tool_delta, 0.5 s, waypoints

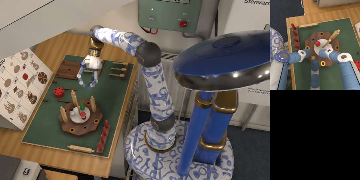R -222 1019 878, -22 82 -53, -66 28 70, 22, tips 0 -21 145, 16 9 145, -15 9 144. Base. Camera 2062, 0 77 64, 100 0 0

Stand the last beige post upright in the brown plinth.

R532471548528475417506t500499501i503502502m496502502 B500500500
